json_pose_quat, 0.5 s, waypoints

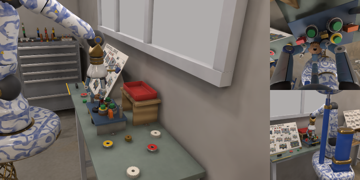R 393 138 122, 1 0 -100, -38 -92 -1, 32, tips 0 -24 146, 20 12 146, -22 12 146. Base. Camera 567 -746 502, -1 93 -37, 100 2 2
{"arm": {"position": [0.393, 0.138, 0.122], "rotation": [0.003, -0.981, 0.194, -0.004], "gripper": 0.032, "thumb": [0.000, -0.024, 0.146], "index": [0.020, 0.012, 0.146], "middle": [-0.022, 0.012, 0.146]}, "base": [0.000, 0.000, 0.000]}

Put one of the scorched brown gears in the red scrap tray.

{"arm": {"position": [0.395, 0.136, 0.164], "rotation": [0.000, -0.984, -0.179, -0.004], "gripper": 0.017, "thumb": [0.000, -0.012, 0.141], "index": [0.006, 0.004, 0.139], "middle": [-0.008, 0.003, 0.139]}}
